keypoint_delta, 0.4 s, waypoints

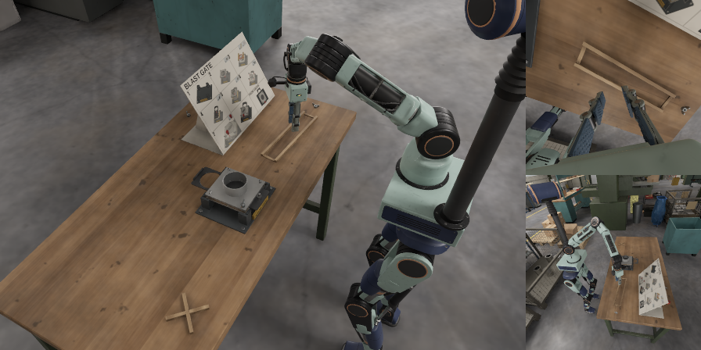R 102 1033 1267, -1 100 0, -18 0 98, 40. Base. Camera 1140, -1 72 69, 100 1 0

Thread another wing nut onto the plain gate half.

R566521636475500508524499498 B500500500
